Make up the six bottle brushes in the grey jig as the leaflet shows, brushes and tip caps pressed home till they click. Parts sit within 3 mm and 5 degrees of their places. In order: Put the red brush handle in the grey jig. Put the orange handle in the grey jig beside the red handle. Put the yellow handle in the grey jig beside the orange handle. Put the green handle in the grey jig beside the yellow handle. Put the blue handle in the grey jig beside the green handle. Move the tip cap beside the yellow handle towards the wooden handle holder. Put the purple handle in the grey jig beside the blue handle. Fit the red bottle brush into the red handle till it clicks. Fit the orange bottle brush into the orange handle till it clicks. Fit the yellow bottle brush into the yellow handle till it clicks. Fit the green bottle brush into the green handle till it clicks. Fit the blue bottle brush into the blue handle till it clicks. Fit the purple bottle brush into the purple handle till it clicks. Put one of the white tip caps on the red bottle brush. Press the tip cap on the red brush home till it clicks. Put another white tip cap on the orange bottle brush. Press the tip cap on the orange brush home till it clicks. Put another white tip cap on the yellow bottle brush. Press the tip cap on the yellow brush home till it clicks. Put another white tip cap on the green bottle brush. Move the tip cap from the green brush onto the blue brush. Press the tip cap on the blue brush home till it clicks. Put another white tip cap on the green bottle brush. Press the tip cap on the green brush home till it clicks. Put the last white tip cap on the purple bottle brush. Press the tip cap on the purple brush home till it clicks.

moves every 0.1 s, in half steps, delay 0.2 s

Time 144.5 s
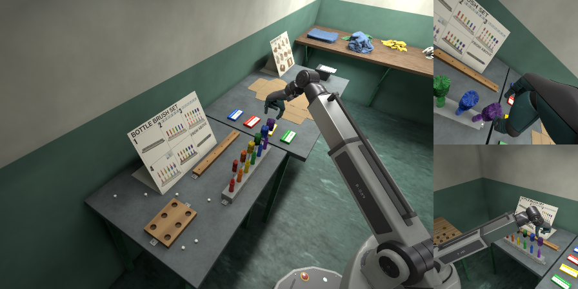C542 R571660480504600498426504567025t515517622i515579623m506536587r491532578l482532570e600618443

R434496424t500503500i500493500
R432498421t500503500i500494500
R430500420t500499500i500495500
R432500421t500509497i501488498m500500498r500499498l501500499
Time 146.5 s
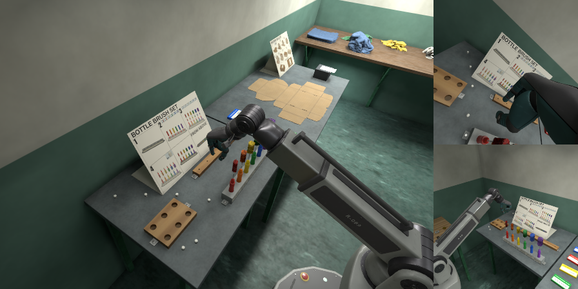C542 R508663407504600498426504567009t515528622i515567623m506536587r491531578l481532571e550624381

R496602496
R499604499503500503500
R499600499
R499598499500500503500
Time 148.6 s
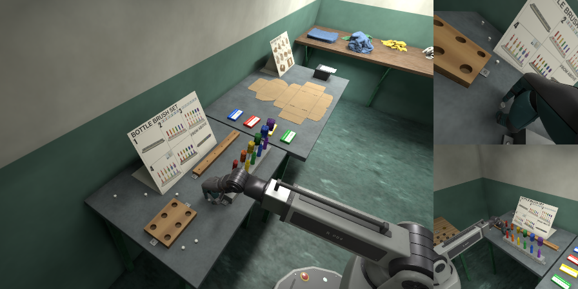C542 R505719404500600500426500567009t515528622i515567623m506536587r491531578l481532571e550669377

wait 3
R500500503
hold
hold
Rt500501500i500498499
Rt500505500i501494499
Ri501497499
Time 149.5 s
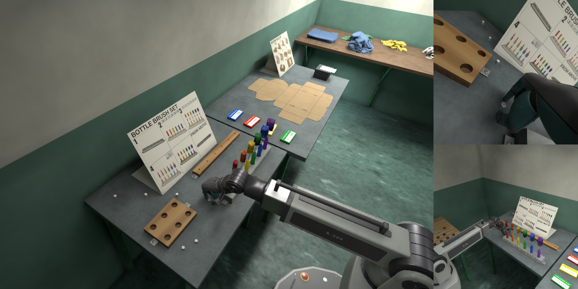C542 R505719404500600500426500567009t515528622i515567623m506536587r491531578l481532571e551669377

Ri500501500
Rt499504500
Rt500504500i499503501
Rt500504500
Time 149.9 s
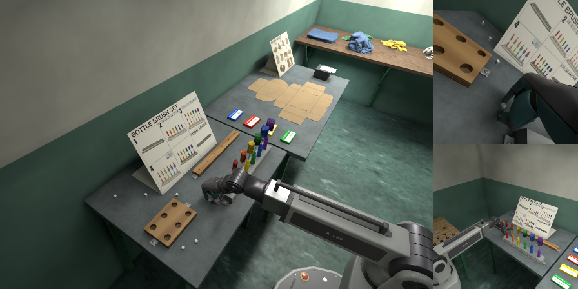C542 R505719404500600500426500567003t515532622i516564622m506536587r491531578l481532571e551669377

Rt500504500
Rt500503500i501497499
Rt500503500i501495499
Rt500503500i500497499
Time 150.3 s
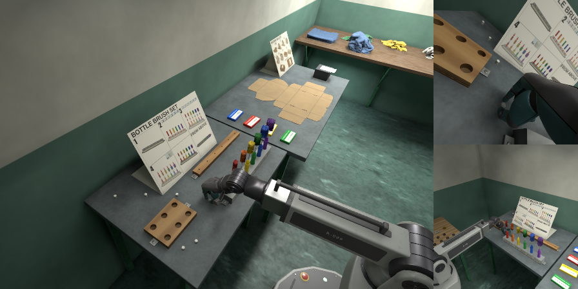C542 R505719404500600500426500567000t515537622i515566623m506536587r491531578l481532571e551669377

Rt500501500i499504501
Rt501503498i500503500m500500499r500500499l501501499
Rt501507497i501497500m500498496r500499496l501500497
R500498503t501509497i501492499l502499496
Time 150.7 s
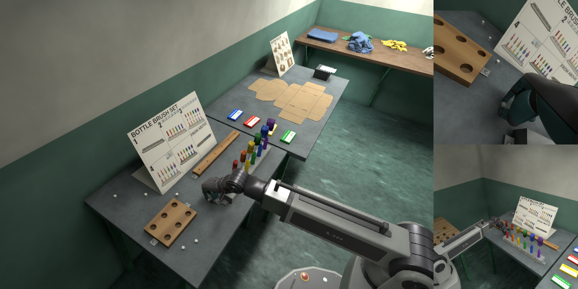C542 R505719404500600500426500567000t515538622i515565623m506536587r491531578l482532571e551669377

R500482503m500498496r500499496l502499496
R500462500t500508498m500498496r500499496l502500496
R500438500500498500500t500511497i501493499m500498496r500499496l502500496
R500418503500496500500m500498496r500499496l501499496
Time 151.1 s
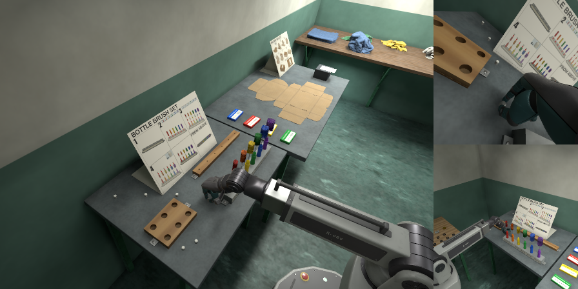C542 R505716404500600500426500567000t516540621i516563622m506535584r492530575l483531566e551666377

R503406503500494500500i501492498m500498496r500499496l501499496
R504404502500494500500t501512496r500499496l500499496
R506404503500494500500m500499496r500499496
R508404506500494500500m501499496r500499496l500500498
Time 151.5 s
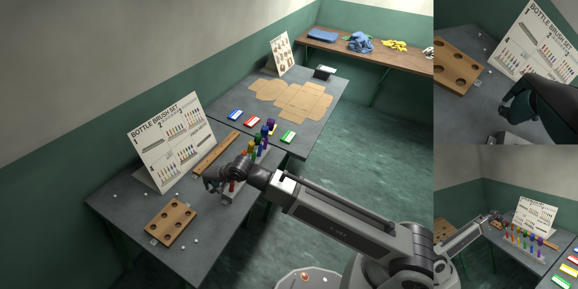C542 R506698404500600500424500565000t516541622i516564622m506535582r492529570l484530561e551649378

R517404506497494500500
R528406509499492499500t500510496m501499496r500500497l500501499
R542416515500492500500
R554424523500494500500
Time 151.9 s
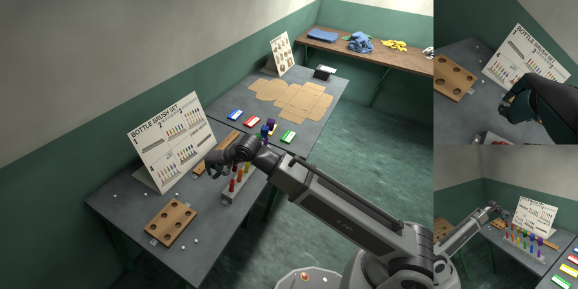C542 R509676405500600500421500561000t516542622i515564622m507535581r492528567l483530558e555632380

R560436529499496499500m500499496r500501497
R563444532499496499500
R554464529500496500500
R545484524m500499496
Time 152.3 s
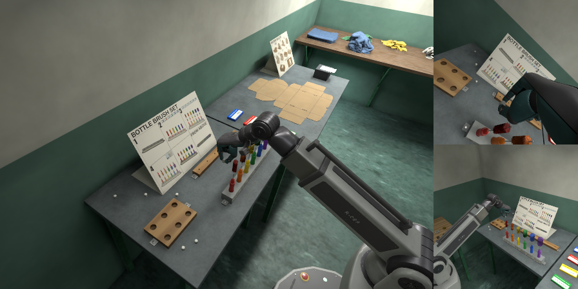C542 R521660410500600500418500557000t516542622i515564622m507535578r492528565l483531557e566620385

R528508515499498499500
R514520509m500499496
R504516504m500499496
R500506503
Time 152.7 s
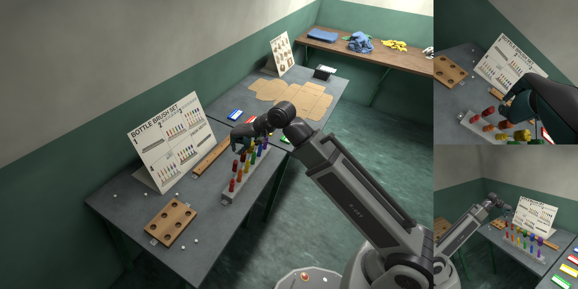C542 R530658413500600500417500556000t516542622i515564622m507534575r492529564l483531557e572620387

hold
Rm500499497
R499502501
R497508494
R496514487
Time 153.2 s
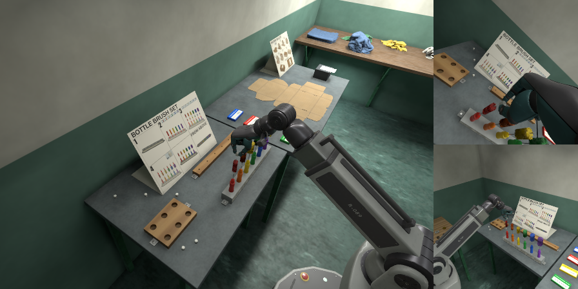C542 R530659414500600500417500556000t516542622i515564622m507533571r492529564l483531557e572620387

R496512493
R497510503
R497508506
R498506504
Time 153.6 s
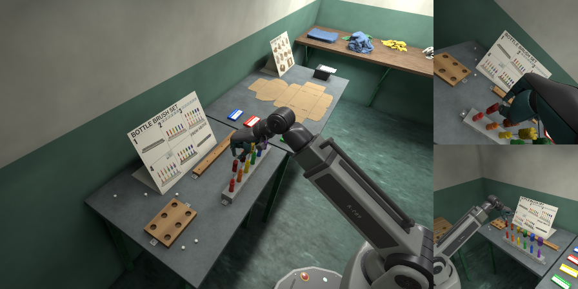C542 R529661412500600500417500556000t516542622i515564622m507533571r492529564l483531557e572623386

R500504503
hold
hold
R499500501
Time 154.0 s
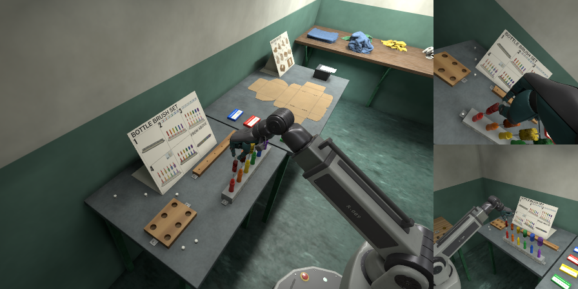C542 R529662412500600500417500556000t516542622i515565622m507533571r492529564l483531557e572623386

R499496501
hold
hold
R500504503t500510495
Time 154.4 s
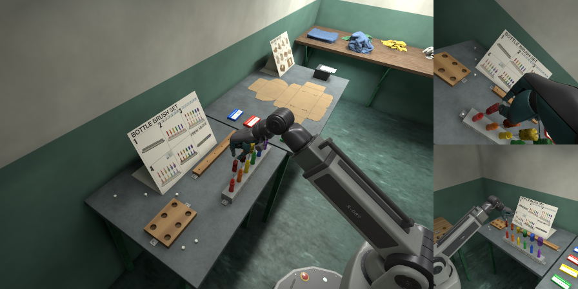C542 R529662412500600500417500556000t516542622i515565622m507533571r492529564l483531557e572623386

hold
R499502501
hold
hold
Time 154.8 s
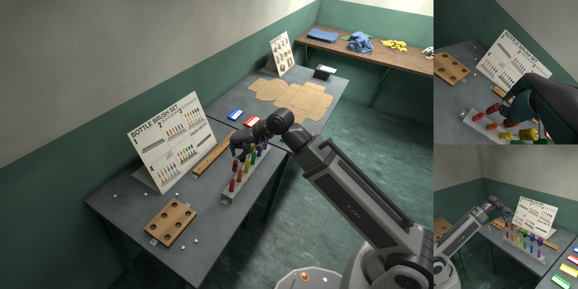C542 R529662412500600500417500556000t515543621i515565622m507533570r492529564l483531557e572623386

Rt501507498i501493499m500499500
Rt501504499i501496499m500500503r499501500l501500503
R500488503i501495499m500500505r499501502l501500505
R501476504m500501505r500501503
